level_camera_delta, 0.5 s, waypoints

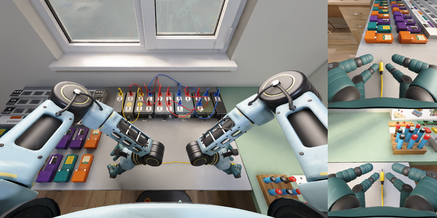R 310 573 146, 87 50 0, 0 0 -100, 33, tips 19 -24 109, 19 25 109, -19 16 131, -19 -15 131. L -226 573 145, -87 49 0, 0 0 100, 32, tips 19 24 109, 19 -24 109, -19 -16 131, -19 15 132. Base. Head 0 53. Camera 636, 0 80 60, 100 0 0

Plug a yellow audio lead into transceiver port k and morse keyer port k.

R499501501500500500498t500500500i500499500m500500500r500500500 L500501500500500499501i500500500m500500500r500500500 B499500500
